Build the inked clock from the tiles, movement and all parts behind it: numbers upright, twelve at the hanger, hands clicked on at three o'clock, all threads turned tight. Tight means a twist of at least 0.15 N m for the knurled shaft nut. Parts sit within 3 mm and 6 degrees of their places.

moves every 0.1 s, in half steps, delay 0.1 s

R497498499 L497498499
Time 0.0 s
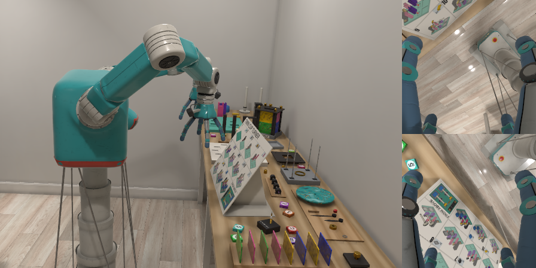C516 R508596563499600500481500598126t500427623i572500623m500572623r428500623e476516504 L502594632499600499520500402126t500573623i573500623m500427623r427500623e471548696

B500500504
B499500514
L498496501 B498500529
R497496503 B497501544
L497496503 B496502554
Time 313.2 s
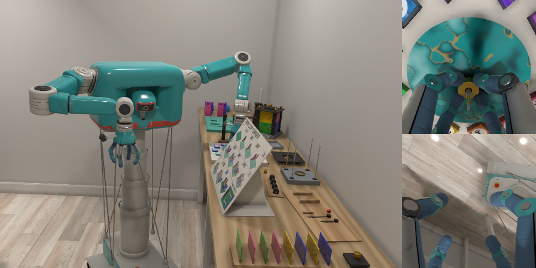C516 R433634593500600500516500599067t500460623i541500623m500540623r460500623e361575585 L556651715500600500474500596020t500516623i517500624m500483624r483500623e557549769

L500496500501384502500t500503500i503500500m500497500r497500500
L501498502503380501500t500504500i504500500m500496500r495500500
L498498501503380501500t500505500i504500499m500496500
L498498501501378502500i503500499
L498498501500380500500t500502500r498500500
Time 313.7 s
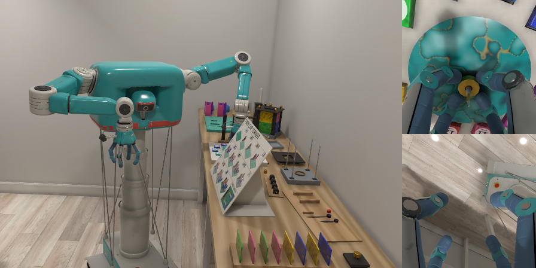C516 R433634592500600500516500599067t500460623i541500623m500540623r460500623e361575585 L556651715500600500402500521031t500522623i522500623m500478624r478500623e557549769

L499498503501378502500
L498498501501380502500
L501498502503380501500
L500498500503380501500
L500498500501378502500
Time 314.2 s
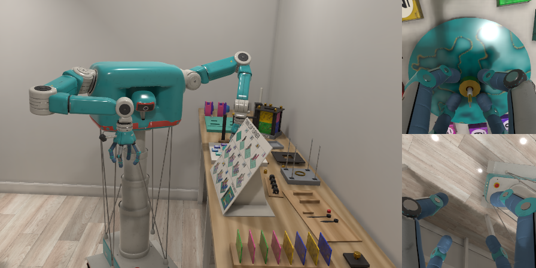C516 R433634592500600500516500599067t500460623i541500623m500540623r460500623e361575585 L556651715500600500430500429032t500523623i523500623m500477624r477500623e557549769

L498498501500378500500
L499498503502380499500
L499498503501380502500
L500498500501380502500
L500496500503380501500
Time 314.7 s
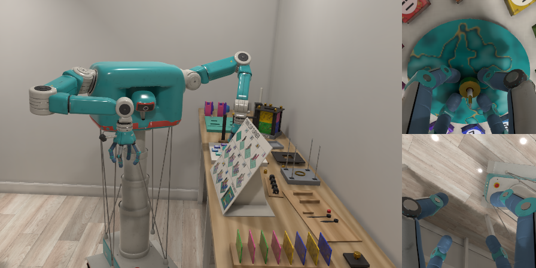C516 R433634593500600500516500599067t500460623i541500623m500540623r460500623e361575585 L556651715500600500544500410032t500523623i523500623m500477624r477500623e557549769

L500496500501378502500
L499498503500378500500
L499498503503380501500
L500498500503380501500
L500498500501380502500
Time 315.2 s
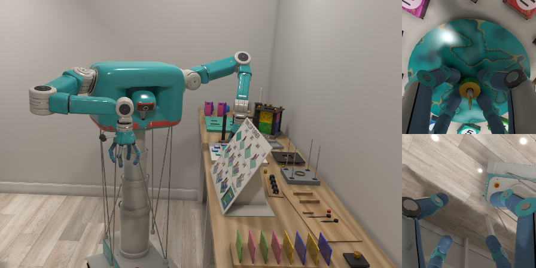C516 R433634593500600500516500599067t500460623i541500623m500540623r460500623e361575585 L556651715500600500599500489032t500523623i523500623m500477624r477500623e557549769

L498498501500380500500
L498496501501380502500
L500496500501378502500
L501498502503386501500
L499498503503428501500
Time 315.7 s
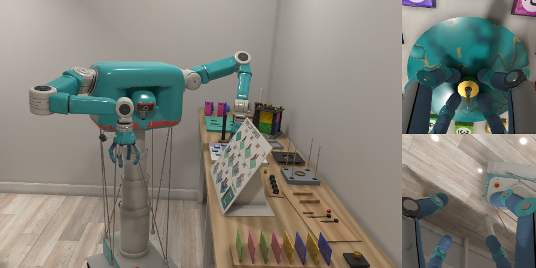C516 R433634592500600500516500599067t500460623i541500623m500540623r460500623e361575585 L556651715500600500545500589032t500523623i523500623m500477624r477500623e557549769

L499498503500474500500
hold
hold
L500498500500502500500t500496500i496500500m500506499r504500500
L500498500500506500500t500495500r505500500
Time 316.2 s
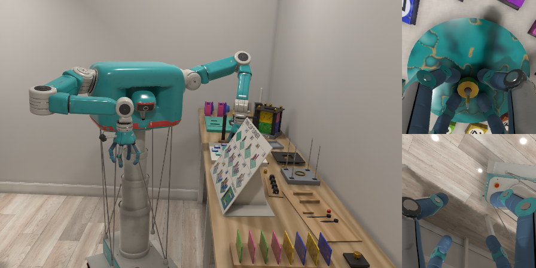C516 R433634593500600500516500599067t500460623i541500623m500540623r460500623e361575585 L556651715500600500535500594031t500522623i523500623m500478624r478500623e557549769

L500498500500516500500t500495500i496500500m500506499r505500500
L500498500500532500500t500495500i495500500m500505500r505500500
L498498501499568498500t500495500i495500500m500499500r505500500
L499498503497600499500t500495500m500499500r505500500
L501498502497614499500t500499499i499500499m500502499r502500499
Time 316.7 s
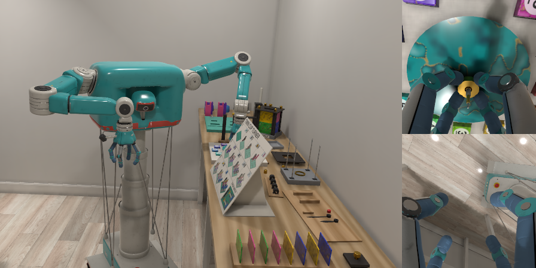C516 R433634593500600500516500599067t500460623i541500623m500540623r460500623e361575585 L556651715500600500567500574021t500517624i518500624m500482624r483500624e557549769

L500498500499618498500t500496498i494500498m500509497r507500497
L500498500499618498500t500493496i489500495m500515494r512500494
L501498502499618498500t500492496i488500494r513500493
L501498502499620498500t500494497i491500496m500511495r510500495
L499498503499620498500
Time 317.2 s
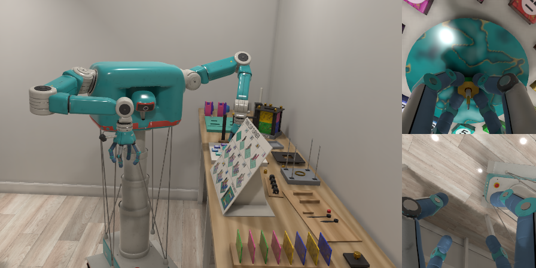C516 R433634592500600500516500599067t500460623i541500623m500540623r460500623e361575585 L556651715500600500597500475019t500515623i517500623m500483623r484500623e557549769

L500496500497618499500
L501496502497618499500i492499496r510499495
L501496502499618498500
L501498502499620498500
L500498500499620498500t500493497i490499496m500512495r512499495
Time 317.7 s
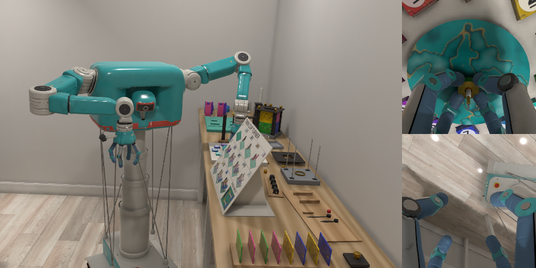C516 R433634592500600500516500599067t500460623i541500623m500540623r460500623e361575585 L556651715500600500521500402019t500516623i517500623m500483623r484500623e557549769

L500498500499618498500t500492496i489499495m500513494r513499494
L501498502497618499500t500491496i488499494m500515493r514499493
L501498502497618499500i488499494r514499493
L501498502499618498500i488499494r514499493
L500498500499618498500i488499494r514499493
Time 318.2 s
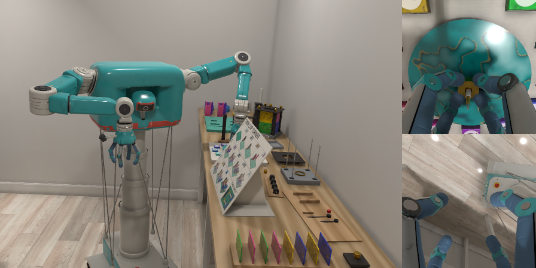C516 R433634592500600500516500599067t500460623i541500623m500540623r460500623e361575585 L556651715500600500416500445018t500516623i516500623m500484623r484500623e557549769

L500498500499618498500
L500498500497618499500
L502498499498618501500
L502496499499618498500t500492496i490499495m499512494r512499494
L500496500499620498500i488499495m499513494r513499494
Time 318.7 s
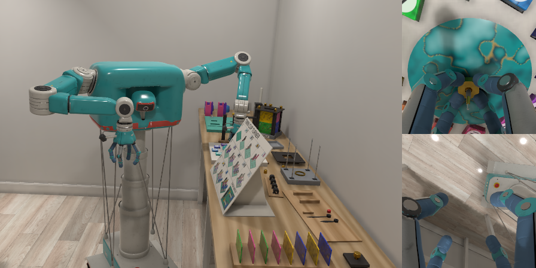C516 R433634593500600500516500599067t500460623i541500623m500540623r460500623e361575585 L556651715499600500408500539018t500516623i516500623m500484623r484500623e557549769

L500498500499620498500t500491495i488499494m499514493r514499493
L500498500497618499500t500491496i488499494m499514493r514499493
L500496500497610499500i487499494m499514493r514499493
L501496502500570500500i488499494m499514493r514499493
Li488499494m499514493r514499493
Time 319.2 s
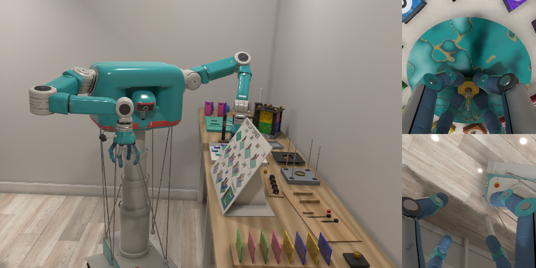C516 R433634593500600500516500599067t500460623i541500623m500540623r460500623e361575585 L556651715500600500487500599018t500515623i516500623m500484623r485500623e557549769

L500498500500504500500i488499494m499514494r514499493
Li488499494m499514494r514499493
Li487499494m499514494r514499493
Lt500493497i490499496m499512495r511499495
L500496500500496500500t500497499i496500498m500505498r504500498
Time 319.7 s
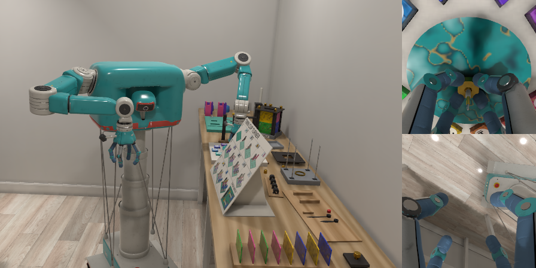C516 R433634593500600500516500599067t500460623i541500623m500540623r460500623e361575585 L556651715499600500492500600018t500515623i517500623m500484623r485500623e557549769

L500496500500488500500t500501500i501500500m500499500r499500500
L500498500500450500500t500502500i502500500m500498500r498500500
L499498503500406500500t500503500i503500500m500497500r497500500
L499498503501384502500t500504500i504500500m500496500r496500500
L499498503503380501500t500505500i505500500m500495500r495500500
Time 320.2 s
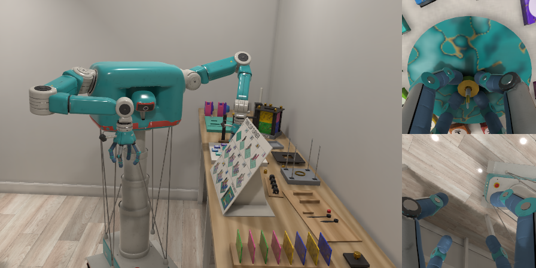C516 R433634593500600500516500599067t500460623i541500623m500540623r460500623e361575585 L556651715500600499447500585024t500519624i520500623m500481624r482500623e557549769

L498498501503378501500m500497500
L498498501501380502500i501500500
L498498501501380502500
L501498502501380502500r499500500
L501498502501378502500
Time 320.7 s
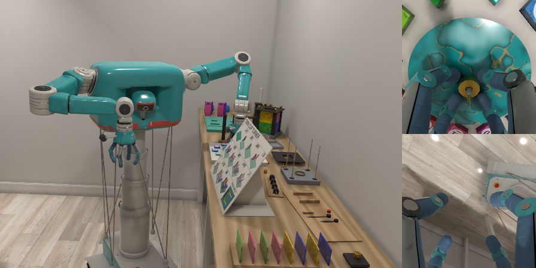C516 R433634593500600500516500599067t500460623i541500623m500540623r460500623e361575585 L556651715499600500402499479032t500523624i523500623m500478624r478500623e557549769

L501498502503378501500
L498498501503380501500
L498498501500380500500
L498496501500378500500
L500496500503378501500
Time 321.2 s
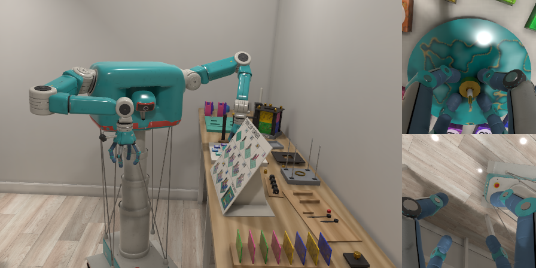C516 R433634593500600500516500599067t500460623i541500623m500540623r460500623e361575585 L556651715500600500477500403032t500523624i523500623m500478624r477500623e557549769

L500498500503380501500
L500498500501380502500
L499498503501378502500
L499498503500378500500
L500498500502380499500
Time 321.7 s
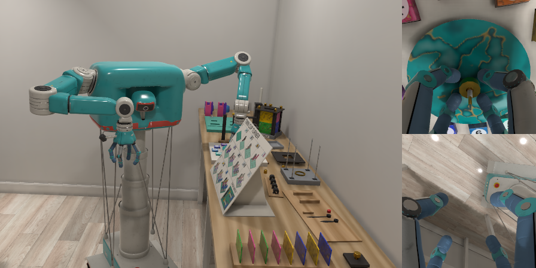C516 R433634593500600500516500599067t500460623i541500623m500540623r460500623e361575585 L556651715500600500578500437032t500523624i523500623m500478624r477500623e557549769

L500496500503380501500
L500496500501380502500
L499498503501378502500
L499498503501378502500
L501498502501380502500
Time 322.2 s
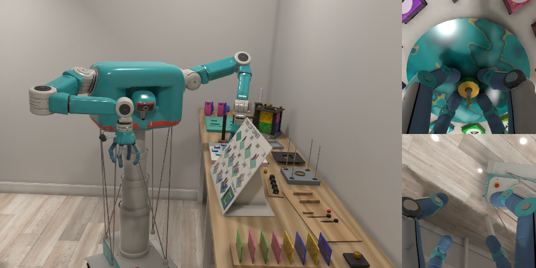C516 R433634592500600500516500599067t500460623i541500623m500540623r460500623e361575585 L556651715500600500595500532032t500523624i523500623m500478624r477500623e557549769

L500498500503380501500
L498498501503384501500
L498498501500424500500
L499498503500470500500
hold
